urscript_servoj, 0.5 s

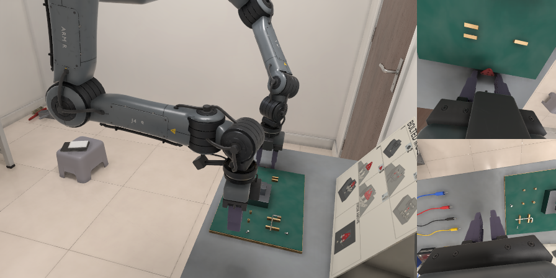R joints -16 0 1 106 13 -90 -13, 336 -268 123, 0 0 -100, 0 100 0, 20. L joints 51 23 -107 69 -47 -22 41, 388 155 15, 0 0 -100, -100 5 0, 41. Torso joints 653. Base. Camera 380 -804 629, -18 85 -49, 97 22 3
servoj([-0.2801, -0.0004, 0.0112, 1.8553, 0.2225, -1.5753, -0.2309]) # right
rq_move(201) # right
servoj([0.8938, 0.3976, -1.8591, 1.2076, -0.8233, -0.3900, 0.7071]) # left
rq_move(145) # left
set_torso([0.653])
set_base([0.000, 0.000, 0.0000])

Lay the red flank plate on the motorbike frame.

servoj([-0.2810, -0.0012, 0.0121, 1.8553, 0.2222, -1.5743, -0.2315]) # right
servoj([0.8908, 0.3955, -1.8609, 1.2004, -0.8183, -0.3878, 0.6987]) # left
rq_move(147) # left
